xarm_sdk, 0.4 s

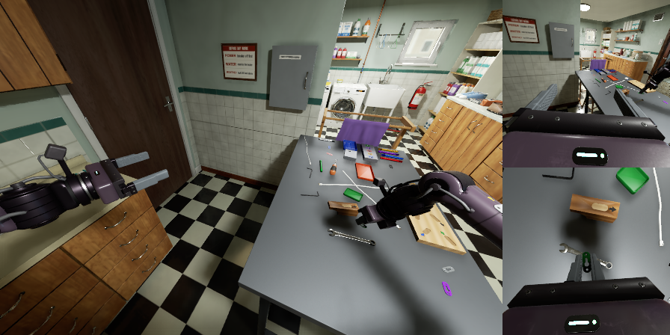R 557 -368 960, 37 8 -93, 21 -98 0, 15. L 482 295 1225, 79 -61 -7, -62 -79 -3, 110. Base. Camera 141 7 1475, 81 6 -58, 8 -100 0
right.set_servo_cartesian([557.1, -368.3, 959.5, 179.8, -22.1, 12.1])
right.set_gripper_position(114)
left.set_servo_cartesian([481.9, 294.6, 1225.3, -159.6, -85.7, -58.5])
left.set_gripper_position(850)
base.move(0.0, 0.0, 0.0)

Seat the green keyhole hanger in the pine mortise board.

right.set_servo_cartesian([557.4, -368.7, 959.2, 179.8, -22.1, 12.1])
right.set_gripper_position(0)
left.set_servo_cartesian([482.3, 293.7, 1225.3, -161.7, -85.7, -56.4])
base.move(-39.6, -121.7, 3.8)
